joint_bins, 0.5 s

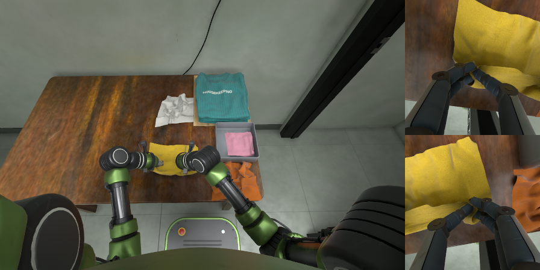R joints -40 -8 115 20 -68 133, 387 58 81, 22 -1 -97, -13 -99 -2, 0, tips 0 -7 145, 12 5 147, -12 3 147. L joints 14 -19 124 43 -96 86, 388 216 81, 22 0 -97, 12 -99 2, 0, tips 0 9 146, 12 -4 147, -12 -4 147. Torso joints 621. Base. Head 0 60. Camera 98 1 859, 50 0 -87, 0 -100 0

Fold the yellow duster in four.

140 144 123 137 112 121 0 128 128 128 128 128 128 128 128 128 125 150 121 130 115 139 0 128 128 128 128 128 128 128 128 128 128 128 128 128 128 128
